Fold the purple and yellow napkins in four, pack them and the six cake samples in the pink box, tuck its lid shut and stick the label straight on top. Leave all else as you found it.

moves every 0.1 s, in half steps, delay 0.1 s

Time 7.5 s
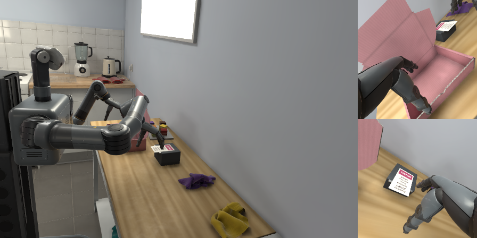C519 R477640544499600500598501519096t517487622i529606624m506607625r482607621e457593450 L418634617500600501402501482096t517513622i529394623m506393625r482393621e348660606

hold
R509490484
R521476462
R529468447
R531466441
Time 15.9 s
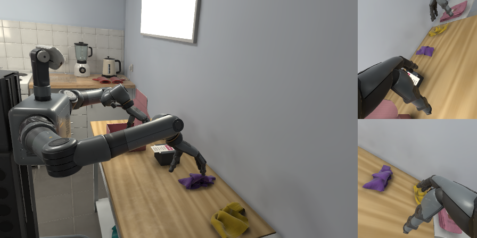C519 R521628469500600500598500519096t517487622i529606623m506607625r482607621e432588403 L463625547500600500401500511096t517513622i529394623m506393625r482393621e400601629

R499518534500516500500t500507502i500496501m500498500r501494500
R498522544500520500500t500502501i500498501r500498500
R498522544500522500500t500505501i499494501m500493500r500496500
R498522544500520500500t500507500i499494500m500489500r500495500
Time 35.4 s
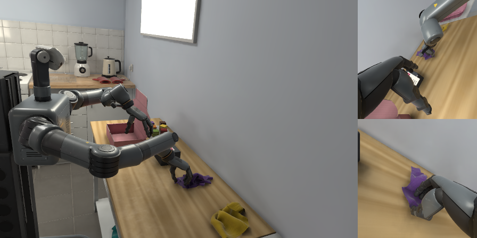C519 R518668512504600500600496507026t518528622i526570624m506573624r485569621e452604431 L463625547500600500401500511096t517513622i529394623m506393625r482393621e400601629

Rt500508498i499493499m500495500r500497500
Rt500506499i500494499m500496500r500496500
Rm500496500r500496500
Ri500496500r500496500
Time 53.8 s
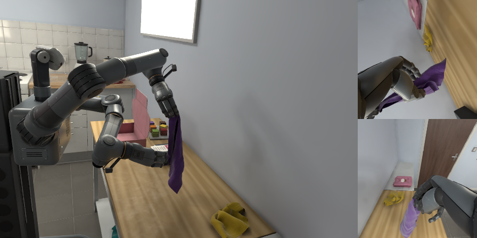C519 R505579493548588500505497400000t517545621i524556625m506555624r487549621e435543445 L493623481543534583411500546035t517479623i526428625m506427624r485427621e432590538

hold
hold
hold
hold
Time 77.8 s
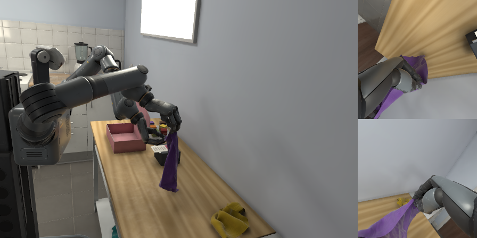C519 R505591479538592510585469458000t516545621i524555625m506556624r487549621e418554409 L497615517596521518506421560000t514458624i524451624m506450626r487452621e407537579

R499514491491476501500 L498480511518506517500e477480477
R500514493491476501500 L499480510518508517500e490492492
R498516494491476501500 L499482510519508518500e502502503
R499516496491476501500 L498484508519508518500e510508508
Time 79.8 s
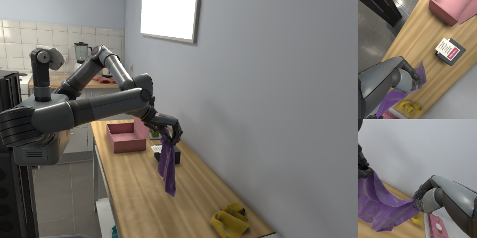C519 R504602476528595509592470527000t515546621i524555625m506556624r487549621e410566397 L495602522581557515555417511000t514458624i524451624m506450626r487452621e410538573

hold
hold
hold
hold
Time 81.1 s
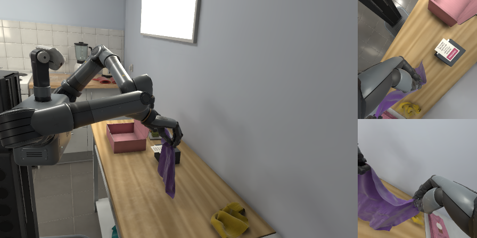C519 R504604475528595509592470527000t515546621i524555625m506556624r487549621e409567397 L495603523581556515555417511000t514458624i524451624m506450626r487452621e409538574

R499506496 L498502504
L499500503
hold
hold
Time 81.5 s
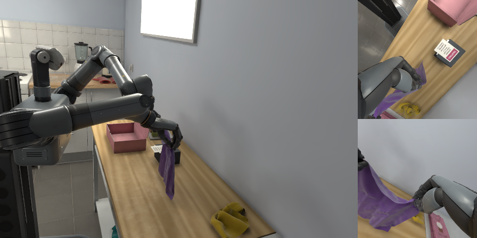C519 R504606474528595509592470527000t515546621i524555625m506556624r487549621e409567396 L494604524581556515555417511000t514458624i524451624m506450626r487452621e409538575

hold
hold
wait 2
R503502501 L500500500
R512510499 L509506503
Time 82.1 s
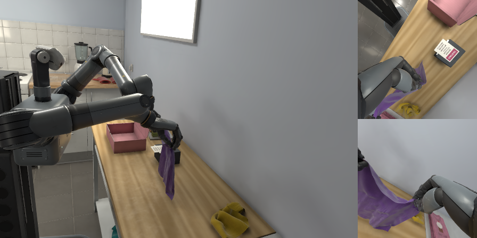C519 R504606474528595509592470527000t515546621i524555625m506556624r487549621e409567396 L494604524581556515555417511000t514458624i524451624m506450626r487452621e409538575

R522518500 L521512506
R526524499 L526514507
R527524501 L526514507
R527524501 L526520507e515510490
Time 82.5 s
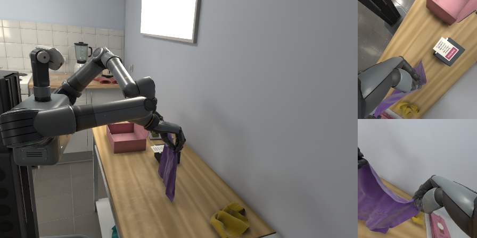C519 R508609474528595509592470527000t515546621i524555625m506556624r487549621e411567398 L498606525581557515555418511000t514458624i524451624m506450626r487452621e412540575

R527524504 L526524507
R529528504 L528526506
R531528506 L528528506
R531528506 L529528507
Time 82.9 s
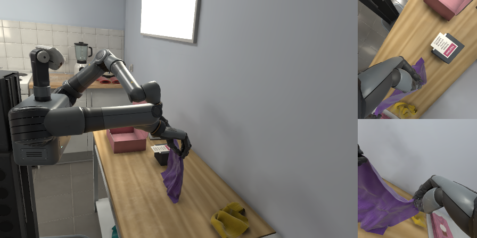C519 R514615474528596509592470527000t515546621i524555625m506556624r487549621e416565400 L504611527581556515555417511000t514458624i524451624m506450626r487452621e415543573

R529528504 L529526507
R529528504 L528526506
R529526504 L528526506
R528528506 L528526506499500503500e517522486
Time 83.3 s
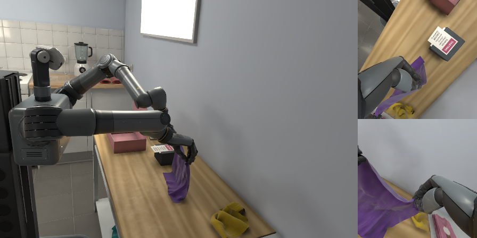C519 R521621475528596509592470527000t515546621i524555625m506556624r487549621e422565404 L510617528581557515555418511000t514458624i524451624m506450626r487452621e420548572

R526528507e523496521 L528528506
R526528507 L528528506499500506500
R526526507 L525526505499500506500
R525530505 L525528505499500506500
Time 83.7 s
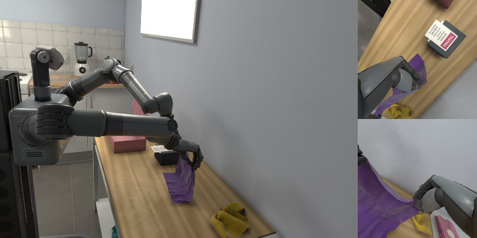C519 R527627476528596509592470527000t515546621i524555625m506556624r487549621e427565408 L517623529579559515558419511000t514458624i524451624m506450626r487452621e424553569

R527528504 L527528504499500506500
R528526506 L527526504499500506500
R526528507 L528526506
R526528507 L525528505501500504500
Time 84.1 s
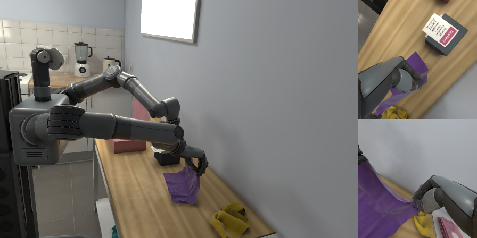C519 R533634477528596509592471527000t515546621i524555625m506556624r487549621e433567412 L522629530577562515561422512000t514458624i524451624m506450626r487452621e429561567

R525526505 L523526506499500506500
R514516503 L514514503
L504504499
R497498499499500498500
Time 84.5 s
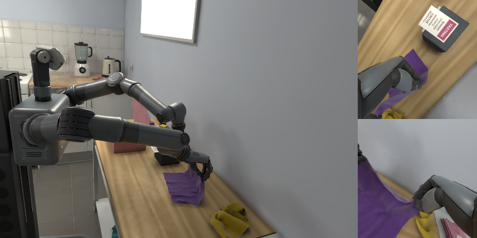C519 R538639479528596509592471527000t515546621i524555625m506556624r487549621e437569416 L527635531575565514564424512000t514458624i524451624m506450626r487452621e432568564

hold
R500500500
L501500502
hold
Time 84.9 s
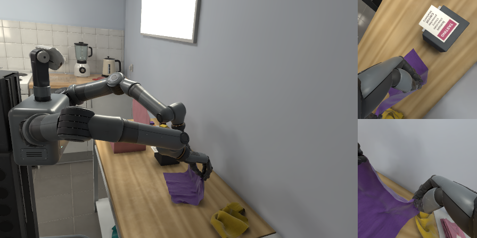C519 R538639478529595509592470527000t515546621i524555625m506556624r487549621e437569416 L527635531575564514563424512000t514458624i524451624m506450626r487452621e432568564

hold
R497500499500498500500 L497500499
R491506501499496503500 L489508502
R486514500499494503500 L482516502e496486508
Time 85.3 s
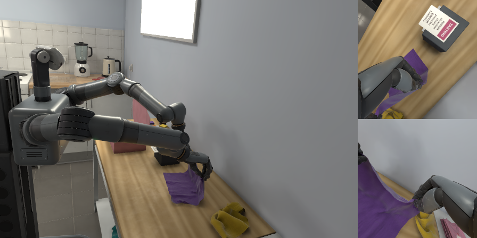C519 R538639478529595509591470527000t515546621i524555625m506556624r487549621e437569416 L527635531575564514563424512000t514458624i524451624m506450626r487452621e432568564

R480516499499494503500 L477520501499498503500
R479518497498494504500 L474520501
R480518499498494504500 L475518502
R481518501498492504500 L476518504501498502500
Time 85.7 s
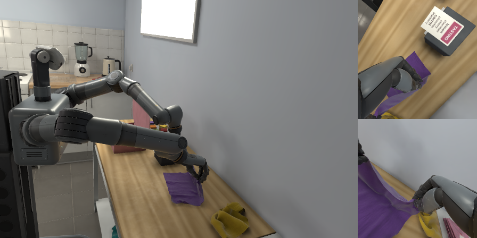C519 R534643478526596509591473531000t515546621i524555625m506556624r487549621e436570414 L523639532574565515564424513000t514458624i524451624m506450626r487452621e431566566

R481516501499492503500 L475520502499498503500
R480516499499494503500 L477520501
R480520499499492506500 L477522501499498503500
R481522501497490507500 L477524501e498496501
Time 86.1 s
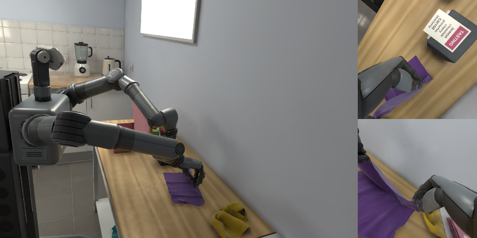C519 R529647478523597509590475536000t515546621i524555625m506556624r487549621e435571412 L517643532574566516564425514000t514458624i524451624m506450626r487452621e430564569

R483524499496490505500 L478526500499500506500e498498501
R483524499496490505500 L478524500
R483524499497490507500 L477524501501500504500
R483524499497490507500 L478524503501500504500
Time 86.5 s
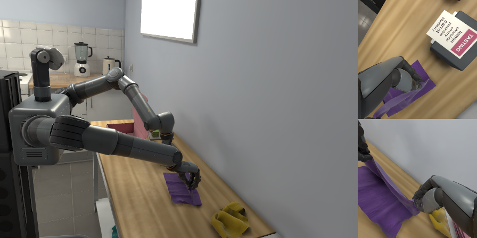C519 R525652478518598509588480544000t515546621i524555625m506557624r487549621e435574410 L513649532572568516566427515000t514458624i524451624m506450626r487452621e430563570

R486518500499492506500 L483520499498500504500
R488516503498492504500e499520491 L487516499
R488516503498494504500e496548479 L486516500499500503500
R489518498499496503500e491550475 L486518500501500504500
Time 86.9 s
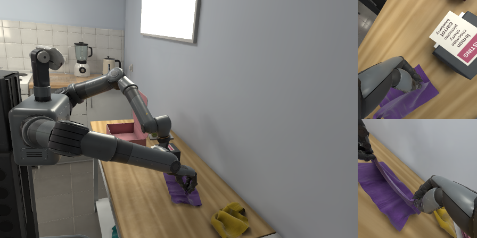C519 R522656478513599508585484550000t515546621i524555625m506557624r487549621e434578408 L509653532570570515568428515000t514458624i524451624m506450626r487452621e430564571

R488520493e493528486 L484522498
R487520499e497510495 L484524498499500503500
R487522502e499504498 L486524500498500504500
R488524501e499502498 L486524500499500506500
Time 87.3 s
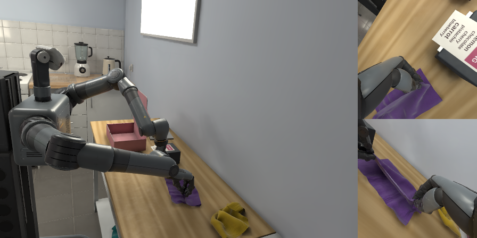C519 R519660478512599508585485551000t515546621i524555625m506557624r487549621e433585405 L505658532569571515569430515000t514458624i524451624m506450626r487452621e430564572

R488524501e503506501 L484524498
R490518499 L489520498499500503500
R494508499
hold
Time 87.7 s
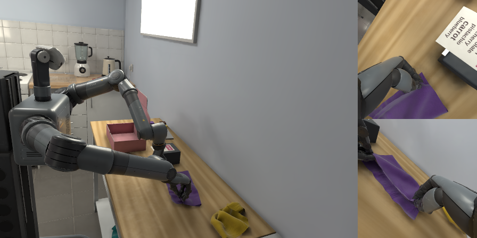C519 R517665478512599508585485551000t515546621i524555625m506557624r487549621e433586405 L503663532567573515571432516000t514458624i524451624m506450626r487452621e431566572

hold
R500500500 L498498501
R495502496 L494498502
R491504494 L491500501i498519491
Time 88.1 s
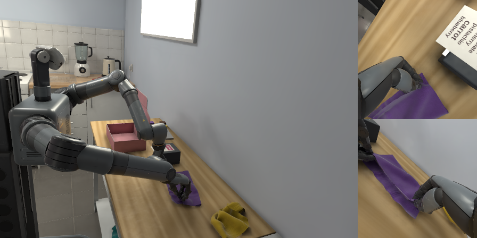C519 R517665478512599508585485551000t515546621i524555625m506557624r487549621e433586405 L502663532567573515571432516000t514458624i524451624m506450626r487452621e431566572

R494504494t504515493i499487494m500494497r500503500 L497498502t506476489i499511495m500506496r500497500
Rt503501499i500496498m500498499r499506500 L501494502t504488496i500504498m500503497
R500498500t502485502i501508500m500506500r499516501 Lt503504500i501492501m500494499r499491500
R500492500t502489503i500503500m500501500r499507500 Lt503500500i501494502m500499499r500498500
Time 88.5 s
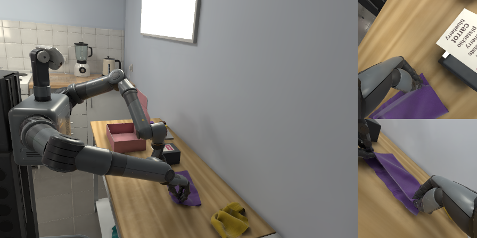C519 R515666477512599508585485551000t515545621i524555625m506557624r487552621e432586404 L502663532567573515571432516000t514458624i524452624m506449626r487450621e431565572

R498484501t502483502i501509500m500507500r499508500 L490496499t504507500i501492500m500495499r499494500
R498478501t500493501i500503500m500503500r500502499 L479494497t503503500i500497499m500499499r500499500e492482498
R497474499t500492500i501508500m500508500r499508500 L476492497t501507500i501494499m500493500r499493500
R499472498500502500500t500499500i500502500m500503500r500503500 L476492497t499502500i500499500m500499500r500498500
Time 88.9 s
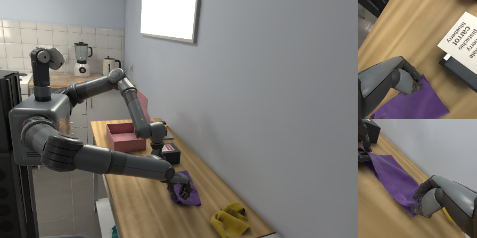C519 R515663477512599508585485551017t517530623i525563624m506562624r486562621e431585404 L500662532567573515571432516002t518462624i524444625m506444625r487445621e430564572

R502464492499514503500t500494500i501507500m500507500r499507500 L478492496t499506500i501495500m500494500r499493500
R503454483498528504500t500498500i500502500m500502500r500502500 L478490496t499502500i500499500m500498500r500498500
R506446479496532505500t500492500i501507500m500507500r499508500 L471474496t500507500i501493500m500492500r499493500
R504446478497532507500t500497500i500502500m500502500r500502500 L465454494t500501500i500498500m500498500r500499500e476460507
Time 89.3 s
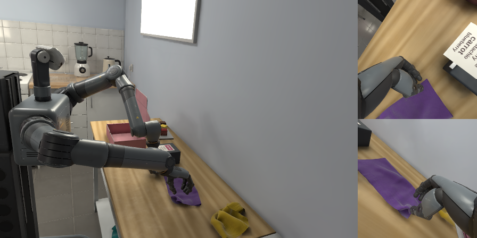C519 R516655475511599506590487542027t517525623i525568624m506568624r485569621e429581403 L495660531567573515571432516011t517467624i525440625m506439625r486439621e428560573

R505450475497530509500t500493500i501506500m500507500r499506500 L465444494t500506500i501494500m500494500r499494500e470456506
R508452468498528511500t500498500i500502500m500502500r500502500 L466442496t500502500i500499500m500499500r500499500
R509454467496526512500t500496500i500504500m500504500r500504500 L464436504503500501500t500507500i501493500m500494500r499493500
R509458470496524512500 L466426513t500502500i500499500m500499500r500499500e460456527
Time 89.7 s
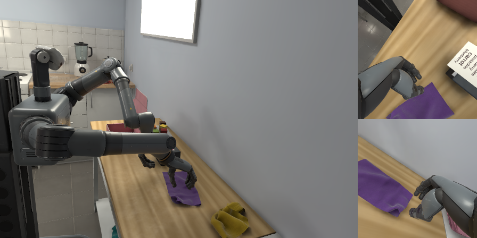C519 R517644469506600502598494521038t517520623i526573624m506574624r485574621e428577403 L487649529567573514571432516021t517472624i525435625m506434625r486434621e422551576

R503474483498514508500 L463420517t500506500i501494500m500494500r499494500e455458530
L465426516t500505500i500495500m500495500r500495500e455464530
L479456509
L495486503
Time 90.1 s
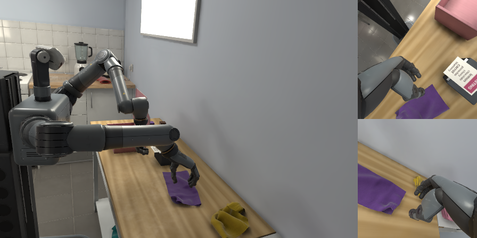C519 R518639465500600500600500509041t517518623i526575625m506576624r485576621e428575404 L479633532567573514571432515031t517477624i526429625m506429625r485429621e412542582

hold
hold
R492520510501500487500
R485538517503498476500
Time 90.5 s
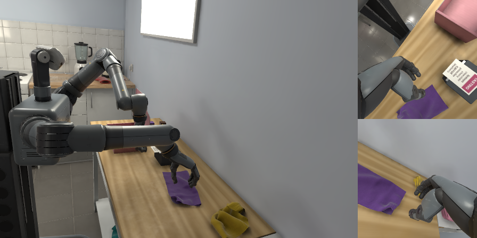C519 R518639465500600500600500510041t517518623i526576625m506576624r485576621e428575404 L478631533566573515572432516036t517479624i526427625m506427625r485427621e411541583

R483546521504498473500
R484548520502498474500
R484550520502496474500e502506499
R484548520503496472500 L500500500
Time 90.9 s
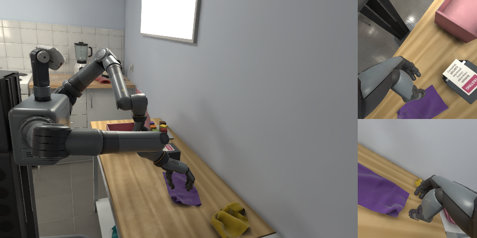C519 R515648469518598502598481511042t517518623i526576625m506576624r485576621e426577402 L478631533566573515572432516036t517479624i526427625m506427625r485427621e411542583

R486546522503496472500
R487544521502496474500
R496532515502498484500
R504522507501500494500
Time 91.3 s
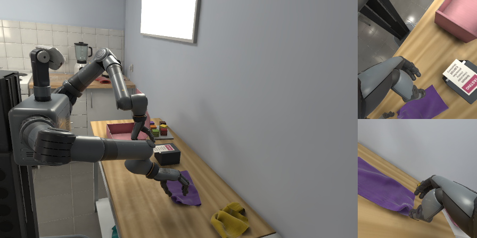C519 R513658473537593505592462513042t517518623i526576624m506576624r485576621e428581402 L478631533566573515572432516036t517479624i526427625m506427625r485427621e411541583

R508516502
R508514502
R508514502
R511516502
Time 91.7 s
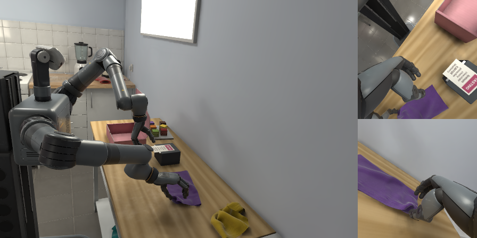C519 R514662475540592506591460513042t517518623i526576624m506576624r485576621e431583403 L478631533566573515572432516036t517479624i526427625m506427625r485427621e411541583

R514510503
R517502503
R518500505
R519500507
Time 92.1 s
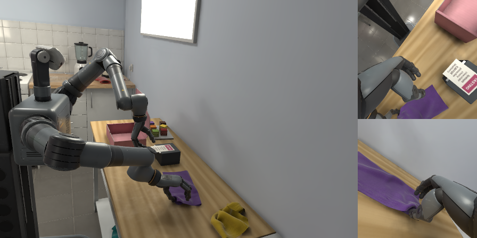C519 R517665475540592506591460513042t517518623i526576624m506576624r485576621e433585405 L478631533566573515572432516036t517479624i526427625m506427625r485427621e411541583

R521500506
R518500505
R511500502
hold
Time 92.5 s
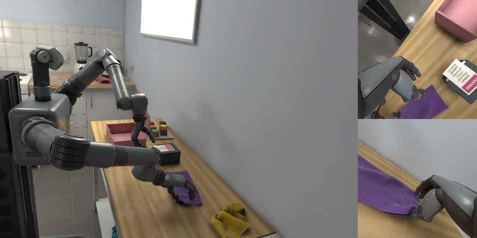C519 R521665476540592506591460513042t517518623i526576625m506576624r485576621e435586407 L478631533566573515572432516036t517479624i526427625m506427625r485427621e411541583

hold
hold
hold
R502494499
R502490496
